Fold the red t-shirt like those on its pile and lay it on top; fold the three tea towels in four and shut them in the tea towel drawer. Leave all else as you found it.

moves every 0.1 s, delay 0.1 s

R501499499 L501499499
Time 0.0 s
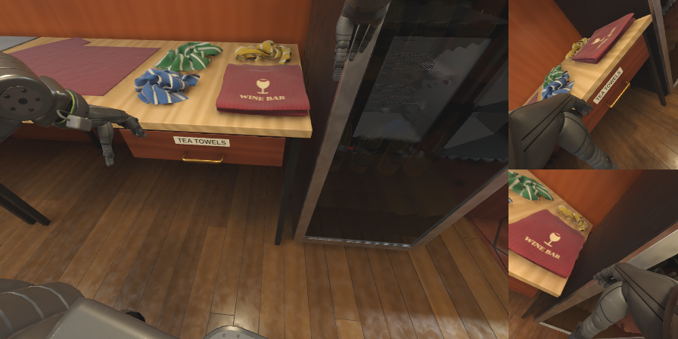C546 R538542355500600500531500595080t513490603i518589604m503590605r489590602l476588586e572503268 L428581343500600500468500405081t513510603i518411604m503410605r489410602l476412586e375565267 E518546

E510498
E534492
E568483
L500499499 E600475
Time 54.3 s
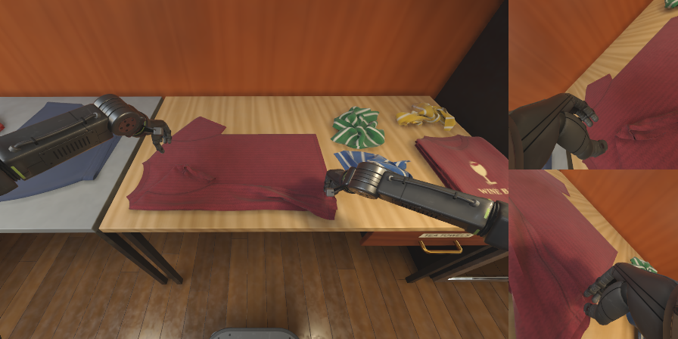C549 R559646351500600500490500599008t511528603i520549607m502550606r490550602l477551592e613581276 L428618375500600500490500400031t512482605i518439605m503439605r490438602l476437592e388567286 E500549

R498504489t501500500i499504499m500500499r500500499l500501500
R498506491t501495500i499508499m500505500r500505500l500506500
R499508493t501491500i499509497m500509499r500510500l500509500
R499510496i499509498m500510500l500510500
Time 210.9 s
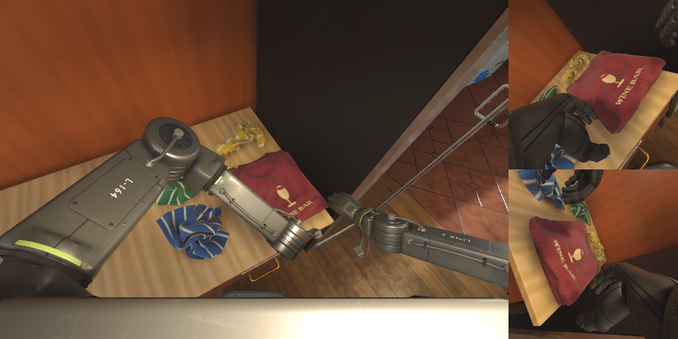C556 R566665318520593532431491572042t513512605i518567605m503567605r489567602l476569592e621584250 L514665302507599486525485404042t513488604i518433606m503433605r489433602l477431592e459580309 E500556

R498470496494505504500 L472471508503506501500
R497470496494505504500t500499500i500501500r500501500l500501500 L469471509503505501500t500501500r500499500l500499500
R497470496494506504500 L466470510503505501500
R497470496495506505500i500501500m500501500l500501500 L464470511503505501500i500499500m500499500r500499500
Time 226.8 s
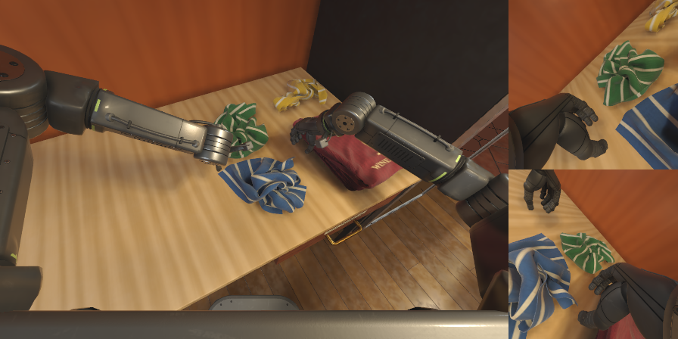C555 R533625358500600500437500578037t513515604i518565606m503565605r489566602l477567592e601586287 L470630346500600500547500412032t513482604i518438605m503437605r489437602l477435592e418546308 E500554

R492520508 L512525507500496500500e525514509
R494520505 L509525506500497500500
R495518503500499500500 L507522504501498500500
R497513502 L505516503501498500500
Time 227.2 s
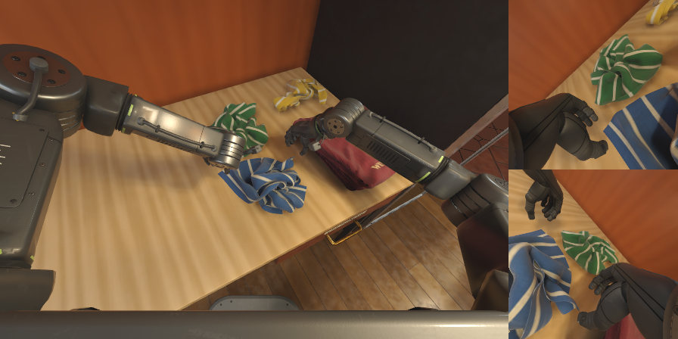C555 R531631361500600500435500576038t513514604i518565605m503565605r489566602l477567592e597588289 L474638348500600499551500414033t513483604i518437605m503438605r489437602l477435592e427549311 E500554

R498509500 L503511501
hold
hold
L500501499
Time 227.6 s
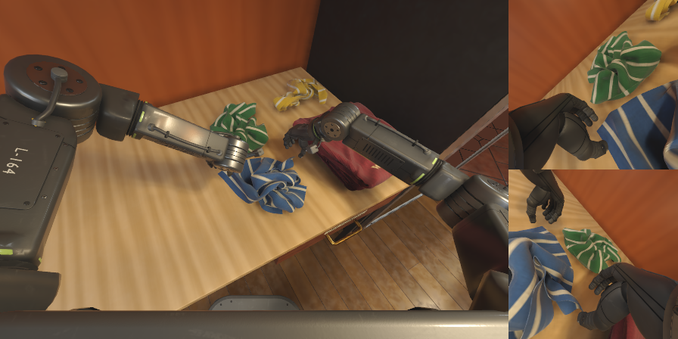C555 R530634361500600500435500576038t513514604i518565605m503565605r489566602l477567592e596590289 L476642349500600500552500415033t513483604i518437605m503438605r489437602l477435592e429552312 E500554

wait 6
R500499499
hold
hold
R500502499 L499502499
R499506499 L499505499
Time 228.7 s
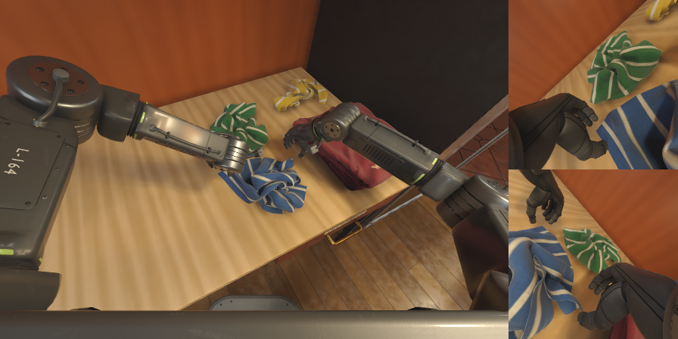C555 R530634361500600500435500576038t513514604i518565605m503565605r489566602l477567592e596590289 L476642349500600500552500415033t513483604i518437605m503438605r489437602l477435592e430553312 E500554

R499512499 L499509499
R499516500e496503501 L499512500
R499519500 L498515500
R499519500 L498516500
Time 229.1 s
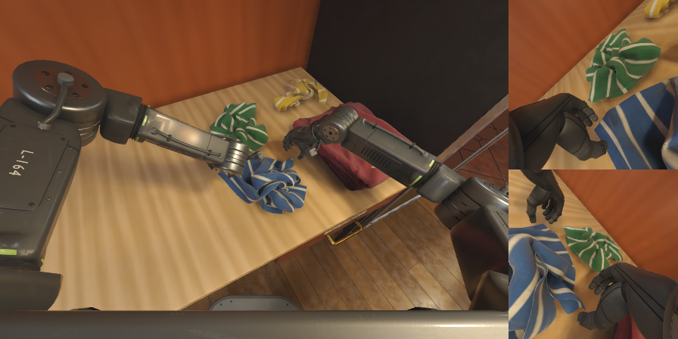C555 R530638361500600500435500576038t513514604i518565605m503565605r489566602l477567592e596591289 L476644349500600500552500415033t513483604i518437605m503438605r489437602l477435592e430555312 E500554

R499517500 L498514499
R499514500 L499510499
L499506499
hold
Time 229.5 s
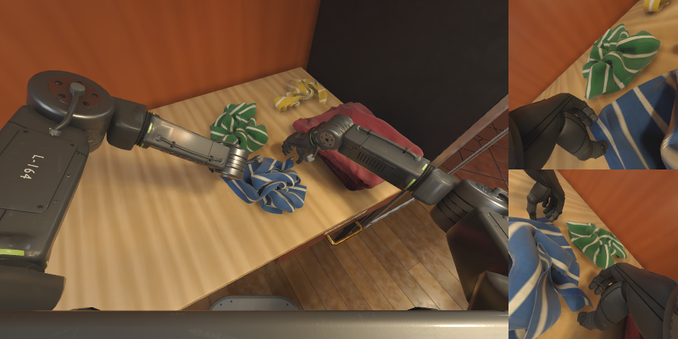C555 R530643362500600500435500576038t513514604i518565605m503565605r489566602l477567592e594593288 L475649349500600500552500415033t513483604i518437605m503438605r489437602l477435592e431558312 E500554

hold
hold
hold
L500501499
L500502499
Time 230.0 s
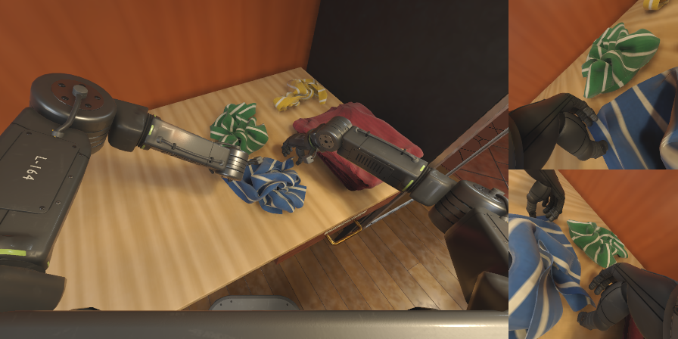C555 R530645362500600500435500576038t513514604i518565605m503565605r489566602l477567592e594593288 L475650349500600500552500415033t513483604i518437605m503438605r489437602l477435592e431559312 E500554

L500503499
L499503499
L499504499m500499500
R500500499
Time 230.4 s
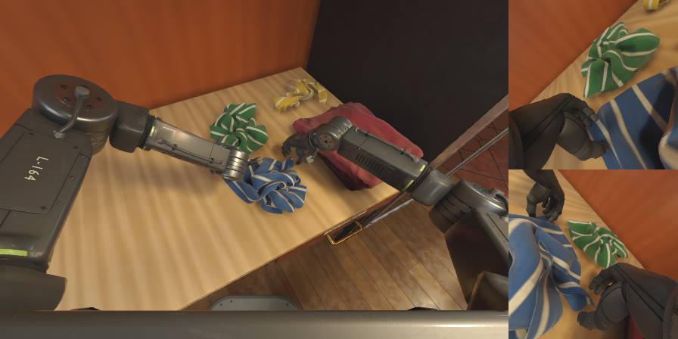C555 R530644362500600500435500576038t513514604i518565605m503565605r489566602l477567592e594593289 L475651349500600501552501415033t513483604i518438605m503438605r489437602l477435592e431559313 E500554

hold
hold
Lt500501500
Lt500501501m501499501
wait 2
Lt500498500i500502500m500501500r500503500l500502500
L499503499t501486497i500507499m500504499r500506500l500507500
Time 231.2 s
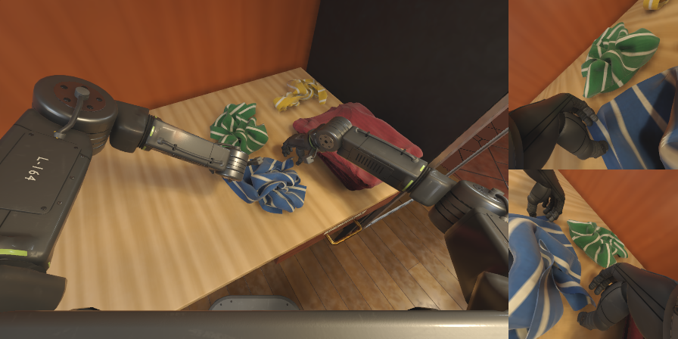C555 R530645362500600500435500576038t513514604i518565605m503565605r489566602l477567592e594593289 L475651350500600501552501415033t513483605i518438605m504438605r489437602l477435592e431560313 E500554

Lt502472491i500514497m500508498r500506500
L499502499t504466486i500518495m500510497l500505500
Lt503476489i499515496m500509498r500504500l500504500
L500501498t501492497i499508498m500505500r500505500l500505500
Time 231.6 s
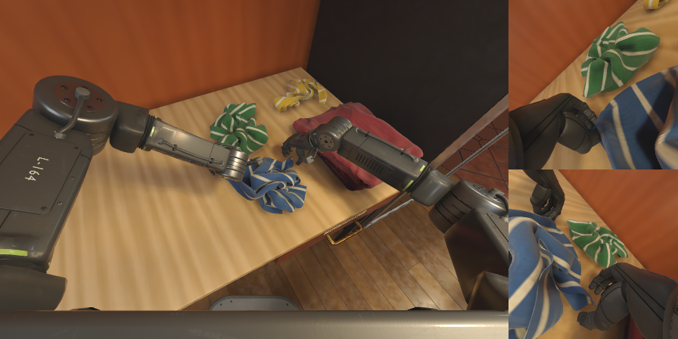C555 R530645362500600500435500576038t513514604i518565605m503565605r489566602l477567592e594593288 L475651349500600500552500415001t514461598i518449603m504446603r489443602l476442592e431560312 E500554

Lt500499500i500505499m500501501r500505500l500505500
L499502499t500502502i500504500m500500501r500505500l501505500
L499503499t500504503i500503500m500499501r500504500
Lt499506503i500501500l500503500
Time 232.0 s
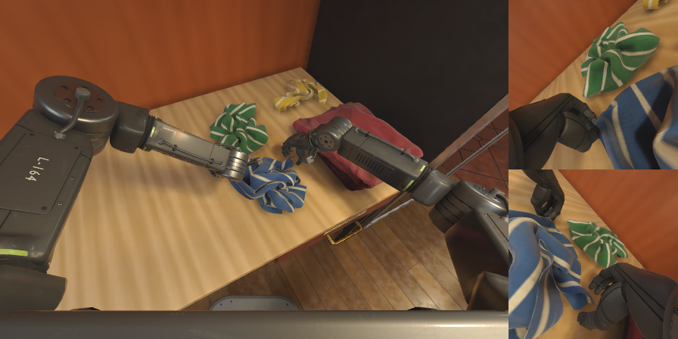C555 R530645362500600500435500576038t513514604i518565605m503565605r489566602l477567592e594593288 L475651350500600501552501415000t514461599i517449604m504449603r489449602l477447592e431560313 E500554

Lt499505502i500500501r500502500
Lt499505502i500499501m500499501
hold
Lt500504501i500497501m500498501r500499500l500499500
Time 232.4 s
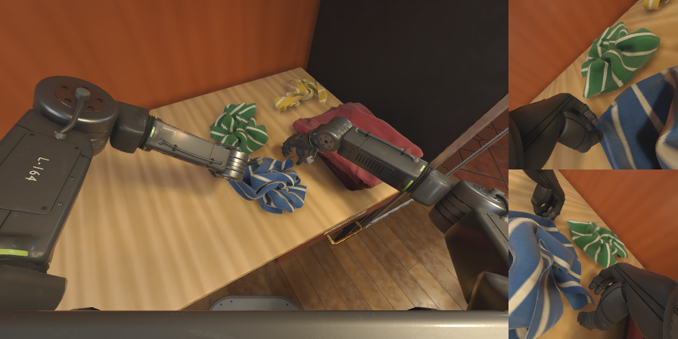C555 R530645362500600500435500576038t513514604i518565605m503565605r489566602l477567592e594593289 L475651350500600501552501415005t513468603i517450604m504449604r489452602l477450592e431560313 E500554

Lt500507501i500496501m500497501r500495500l500495500
L500502498t500509501i500495501m500496501r500493500l500494500
Li501494501r500494500l500494500
L499503499t500507501m499496501
Lt500502501i500498501m500500501r500501500l500501500
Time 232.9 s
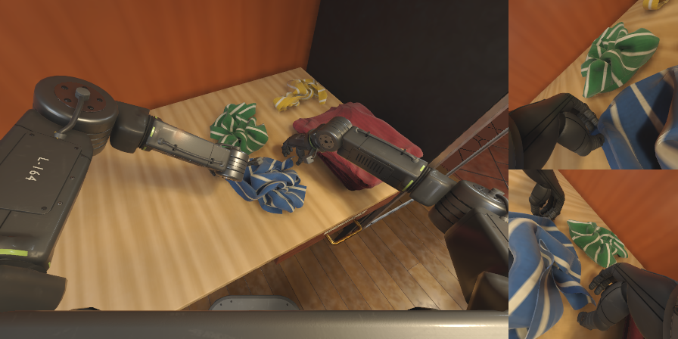C555 R530645362500600500435500576038t513514604i518565605m503565605r489566602l477567592e594593289 L475651350500600501552501415014t513474603i518448604m504447604r489445602l477444592e431560313 E500554

Lt501489497i500504499m500502499r500506500l500505500
Lt503473489i499512496m500506498
Lt506463478i499519491m500510495
Lt505472483i499516493m500508497r500502500l500502500
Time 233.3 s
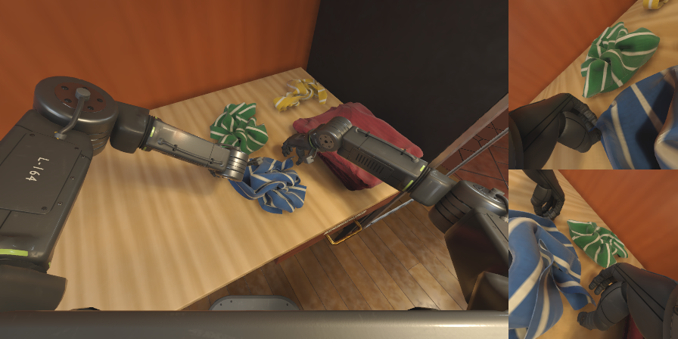C555 R530645362500600500435500576038t513514604i518565605m503565605r489566602l477567592e594593288 L475651350500600501552501414000t513463601i517451603m503451603r489450602l476448592e431560312 E500554

Lt505473482i501518493m500506498l500502500
Lt507473482r500502500
Lt507472481i503520492m501507498r500502500l500503500
Lt507471480i503521491m501508497r500503500
Ll500503500
